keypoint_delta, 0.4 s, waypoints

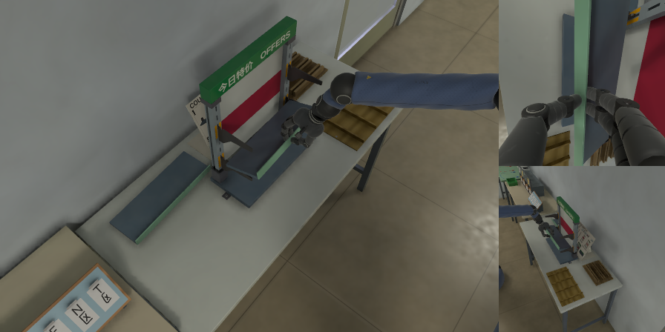R 145 1174 962, -34 90 26, -69 -43 58, 2, tips 0 -12 176, 15 12 179, -15 14 179. Base. Camera 1399, -1 81 58, 100 1 0

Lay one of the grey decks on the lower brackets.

R499499499494496509501499504t500519492i500478489m500478488 B500500500
